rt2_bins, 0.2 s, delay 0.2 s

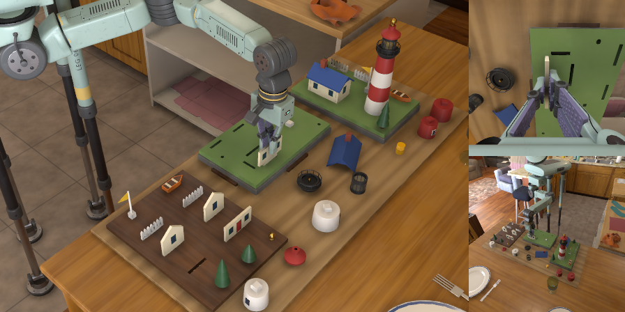R 631 457 87, 0 0 -100, -92 -38 0, 5. Base. Camera 1515 -68 996, -66 32 -68, 44 90 0

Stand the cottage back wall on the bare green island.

0 128 128 125 128 128 128 255 128 128 128
